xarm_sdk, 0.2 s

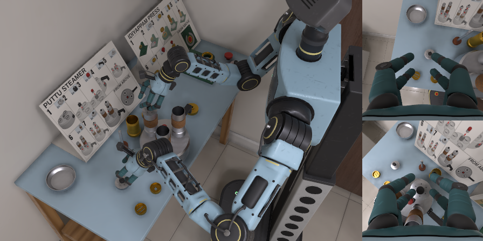R 539 13 1020, 49 24 -84, 43 -90 0, 27, tips 19 -22 131, 19 22 131, -19 22 131, -19 -23 131. L 525 272 968, 56 -7 -83, -12 -99 0, 32, tips 19 24 131, 19 -24 131, -19 -24 131, -19 24 131. Base. Camera 187 820 2022, 16 -59 -79, -96 -26 0
right.set_servo_cartesian([539.2, 13.1, 1020.1, -179.8, -33.4, 25.6])
right.set_gripper_position(207)
right.move_thumb(18.7, -21.8, 131.2)
right.move_index(18.6, 21.6, 131.1)
right.move_middle(-18.6, 22.2, 130.9)
right.move_ring(-18.6, -22.6, 131.3)
left.set_servo_cartesian([525.2, 271.7, 968.2, 179.9, -34.2, -6.5])
left.set_gripper_position(242)
left.move_thumb(18.9, 24.0, 131.3)
left.move_index(18.6, -24.0, 130.9)
left.move_middle(-18.6, -24.3, 131.1)
left.move_ring(-18.6, 24.2, 130.8)
base.move(0.0, 0.0, 0.0)

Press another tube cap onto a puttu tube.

right.set_servo_cartesian([533.0, -37.9, 1025.4, -179.8, -33.3, 23.6])
right.set_gripper_position(252)
right.move_thumb(18.7, -24.8, 131.2)
right.move_index(18.6, 24.6, 131.1)
right.move_middle(-18.6, 24.2, 130.9)
right.move_ring(-18.6, -24.6, 131.3)
left.set_servo_cartesian([560.7, 249.8, 917.2, 180.0, -34.6, -6.6])
left.move_thumb(18.9, 23.6, 131.0)
left.move_index(18.6, -24.4, 131.0)
left.move_middle(-18.6, -24.7, 131.2)
left.move_ring(-18.6, 24.5, 130.9)
